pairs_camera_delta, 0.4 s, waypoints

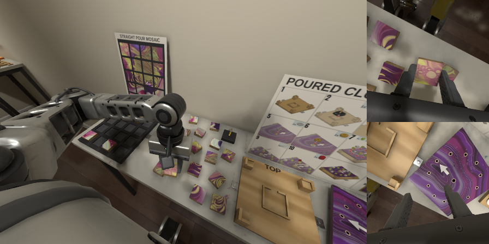R 402 208 219, 0 72 70, 95 -22 23, 58. L -38 144 391, -4 82 57, -98 -15 15, 41. Base. Head 25 44. Camera 433, 0 -72 -69

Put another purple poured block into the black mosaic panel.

R: position x=-1 y=+0 z=+0 rotation rx=-0.1 ry=+0.0 rz=+0.0 | L: position x=-69 y=-69 z=+62 rotation rx=-0.2 ry=-28.9 rz=-28.3 grip=-10 | base forward=+0 left=+0 turn_left=+0.0 | head pan=-0.1 tilt=+0.0
